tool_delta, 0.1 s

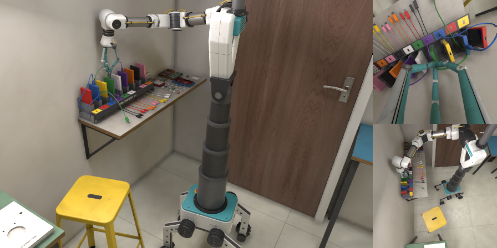R -407 685 1682, -9 99 6, -99 -9 -6, 0, tips 0 -4 201, 5 3 201, -6 5 201. Base. Camera 1737, 2 52 85, 100 -4 0

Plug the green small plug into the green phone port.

R499500502500500499519t500518493i481488491m521487490 B500500500
